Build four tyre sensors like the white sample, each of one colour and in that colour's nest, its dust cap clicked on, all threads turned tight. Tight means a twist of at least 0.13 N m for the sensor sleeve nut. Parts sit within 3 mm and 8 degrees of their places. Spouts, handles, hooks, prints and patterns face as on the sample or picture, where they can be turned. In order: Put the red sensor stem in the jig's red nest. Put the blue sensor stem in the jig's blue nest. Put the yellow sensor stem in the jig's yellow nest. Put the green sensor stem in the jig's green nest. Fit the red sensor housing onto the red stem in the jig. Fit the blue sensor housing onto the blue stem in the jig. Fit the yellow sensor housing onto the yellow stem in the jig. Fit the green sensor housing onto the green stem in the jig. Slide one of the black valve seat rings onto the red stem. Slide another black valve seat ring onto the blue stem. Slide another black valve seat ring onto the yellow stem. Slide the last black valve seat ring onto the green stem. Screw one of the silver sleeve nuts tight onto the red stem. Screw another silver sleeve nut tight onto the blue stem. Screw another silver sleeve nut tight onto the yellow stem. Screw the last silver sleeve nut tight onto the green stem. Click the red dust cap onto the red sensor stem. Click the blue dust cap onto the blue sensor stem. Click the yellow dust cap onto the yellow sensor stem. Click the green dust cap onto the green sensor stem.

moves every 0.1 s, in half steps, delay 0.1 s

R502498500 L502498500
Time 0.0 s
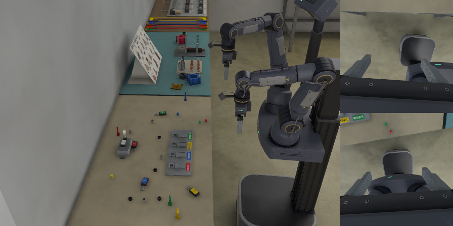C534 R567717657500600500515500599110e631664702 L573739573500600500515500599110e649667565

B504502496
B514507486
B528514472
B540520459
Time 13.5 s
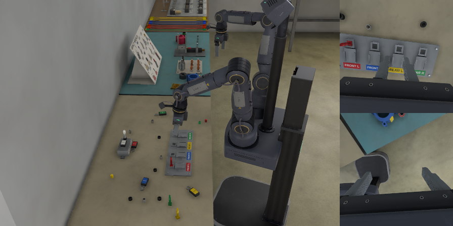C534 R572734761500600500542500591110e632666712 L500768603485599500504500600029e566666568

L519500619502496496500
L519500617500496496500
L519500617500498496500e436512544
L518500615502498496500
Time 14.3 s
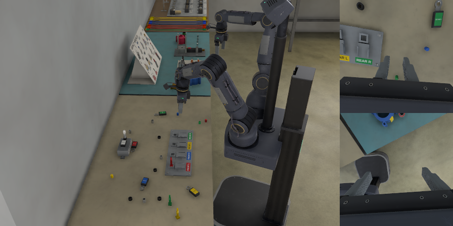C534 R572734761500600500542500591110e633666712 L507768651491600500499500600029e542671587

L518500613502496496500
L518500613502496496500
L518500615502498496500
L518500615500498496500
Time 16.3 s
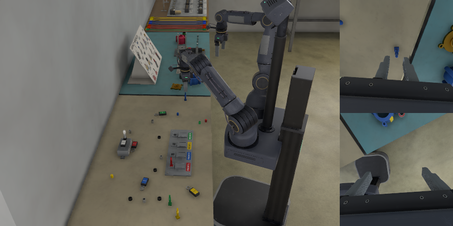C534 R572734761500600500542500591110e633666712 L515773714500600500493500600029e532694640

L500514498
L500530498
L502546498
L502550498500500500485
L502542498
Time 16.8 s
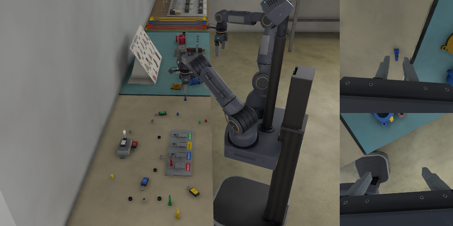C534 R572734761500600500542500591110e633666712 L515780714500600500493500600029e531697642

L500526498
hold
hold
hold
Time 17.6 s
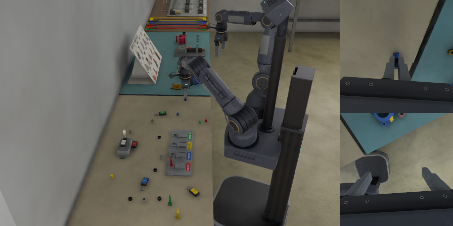C534 R572734761500600500542500591110e633666712 L515785714500600500492500600007e531698642

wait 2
L499482488
L499466476500502500500
L493456446502506500500e491462446
L489460414500508500500e486452421
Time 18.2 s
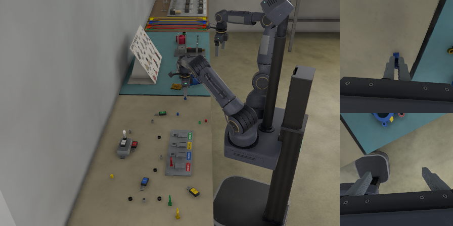C534 R572734761500600500542500591110e633666712 L515781711500600500493500600007e531696640

L484472393500508500500
L484484385500506500500
L483492381500506500500
L483494383500508500500
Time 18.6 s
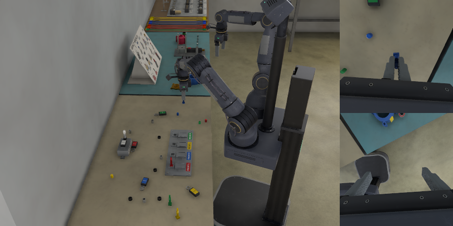C534 R572734761500600500542500591110e633666712 L511776686500600501499499600007e529684618

L483494381498508500500
L483494383498506498500
L483494383500506498500
L483494381500506500500
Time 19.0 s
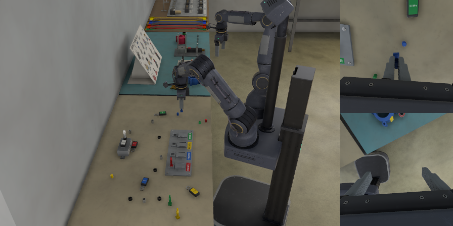C534 R572734761500600500542500591110e633666712 L507775662501600500504499600007e532677599

L483494381500508500500e527482416
L483496383498508500500e530486422
L484496385498508500500
L484494385500506500500
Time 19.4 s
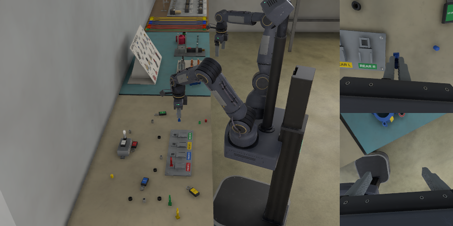C534 R572734761500600500542500591110e633666712 L504775641500600500509500600007e537674586

L483494383500506500500
L483494381498506500500
L483496383498508500500
L483494383500508500500
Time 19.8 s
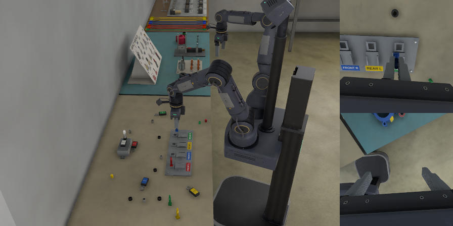C534 R572734761500600500542500591110e633666712 L501774617500600500514500599007e547671574

L483496381500508500500
L484500387498508500500
L484512395498506500500
L487524405498506500500
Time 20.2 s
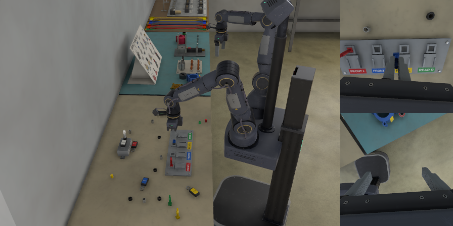C534 R572734761500600500542500591110e633666712 L497774593501600500519500598007e555669568

L492534436500506500500
L498534468
L501520490
hold
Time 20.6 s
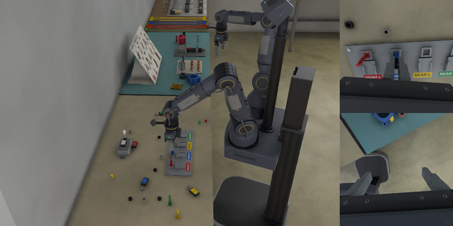C534 R572734761500600500542500591110e632666712 L495781582501600500522499597007e552671567

hold
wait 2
L502498500500502500500
L502500502
L500504502
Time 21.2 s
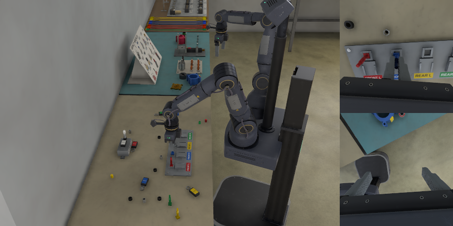C534 R572734761500600500542500591110e632666712 L495781582501600500523500597007e552671567

L500508502
L500506500
L502502500
L502502498
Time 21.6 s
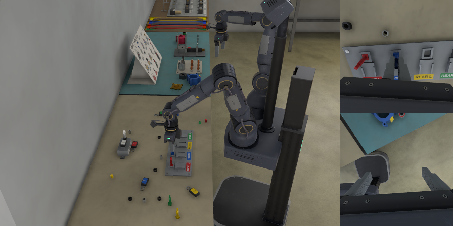C534 R572734761500600500542500591110e632666712 L495782582501600500523500597007e551671567

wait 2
L504502498
hold
L504502500
L502504500
L500504498
L502508498500500500500
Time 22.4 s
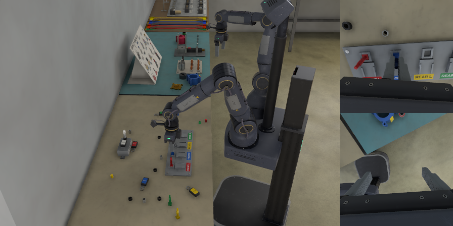C534 R572734761500600500542500591110e632666712 L495782582500600500523500597007e551671567

L502508496
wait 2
L502504496
L502502496
hold
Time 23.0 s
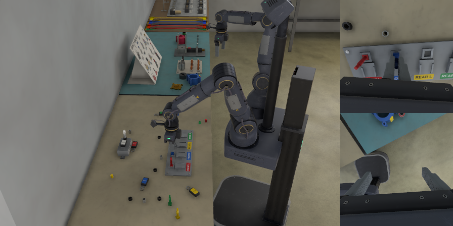C534 R572734761500600500542500591110e632666712 L495782582500600500523500597007e551671567

L502502496
hold
L506502496
L506502498
L506502500
L502502502
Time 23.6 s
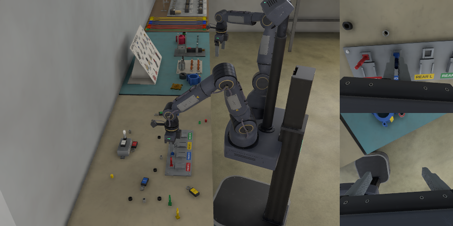C534 R572734761500600500542500591110e632666712 L495782582500600500523500597007e552671567

L498502500
L498502498
L500504496
L502506496
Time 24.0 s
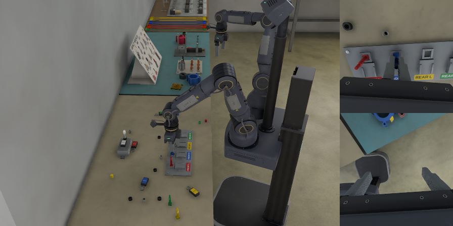C534 R572734761500600500542500591110e632666712 L495782582500600500523500597007e551671567

L504508498
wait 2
L504504498
L504502498
L502502496
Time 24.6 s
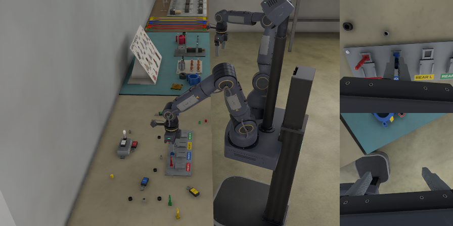C534 R572734761500600500542500591110e632666712 L495782582500600500523500597007e551671567

hold
L504502494
L508502496
L508502498
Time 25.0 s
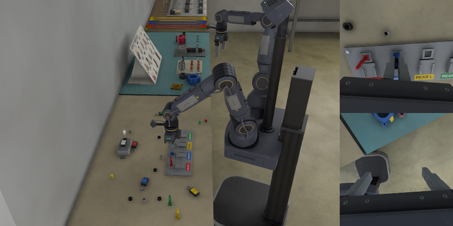C534 R572734761500600500542500591110e632666712 L495782582500600500523500597007e551671567

L506502502
L500502502
L494500502
L496498496
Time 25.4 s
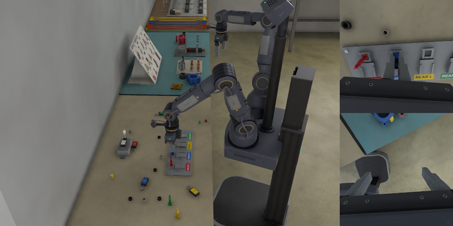C534 R572734761500600500542500591110e632666712 L495782582501600500523500597007e551671567

L498498494
L500502494
L502504498
hold
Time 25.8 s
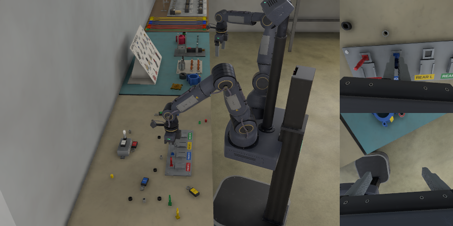C534 R572734761500600500542500591110e632666712 L495783582501600500523499597008e551672567

hold
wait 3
L502502498
L502504498500500500517
hold
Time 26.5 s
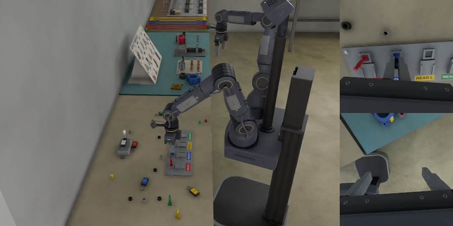C534 R572734761500600500542500591110e633666712 L495783582500600500523500597008e550672567

hold
hold
hold
hold
